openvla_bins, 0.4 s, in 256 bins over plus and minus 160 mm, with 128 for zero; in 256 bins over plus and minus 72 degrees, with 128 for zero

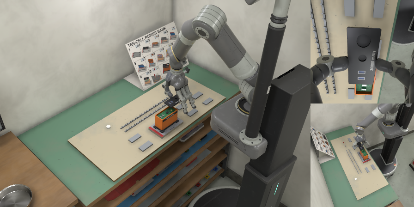R 105 -21 1817, 1 77 64, 70 45 -55, 43, tips 0 -34 159, 30 102 174, 0 32 160, -30 98 175. Base. Camera 1278, 0 -77 -63

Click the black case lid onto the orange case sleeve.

94 162 96 128 128 128 48 128 128 128 128 127 129 128 128 128 128 126 129 128 128 128
